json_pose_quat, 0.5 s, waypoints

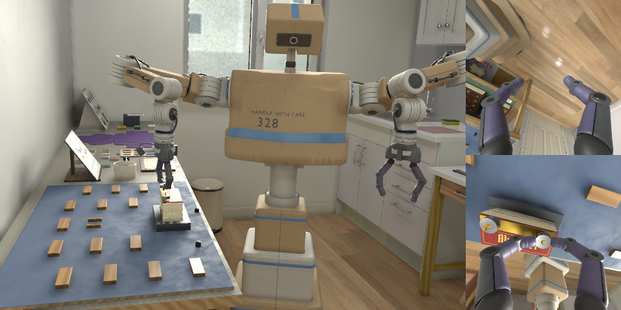R 282 -370 102, 0 0 -100, -85 -53 0, 19, tips 0 -18 130, 0 17 130. L 344 316 151, 0 0 -100, 51 86 0, 68, tips 0 43 146, 0 -42 147. Base. Camera 1571 -21 518, -97 -10 -22, -11 99 3
{"right": {"position": [0.282, -0.370, 0.102], "rotation": [0.002, 0.875, -0.484, 0.000], "gripper": 0.019, "thumb": [0.000, -0.018, 0.130], "index": [0.000, 0.017, 0.130]}, "left": {"position": [0.344, 0.316, 0.151], "rotation": [0.001, 0.262, 0.965, 0.001], "gripper": 0.068, "thumb": [0.000, 0.043, 0.146], "index": [0.000, -0.042, 0.147]}, "base": [0.000, 0.000, 0.000]}

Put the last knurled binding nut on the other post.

{"right": {"position": [0.282, -0.370, 0.095], "rotation": [0.001, 0.851, -0.526, 0.000], "gripper": 0.004, "thumb": [0.000, -0.014, 0.128], "index": [0.000, 0.009, 0.126]}, "left": {"thumb": [0.000, 0.042, 0.146], "index": [0.000, -0.043, 0.147]}}
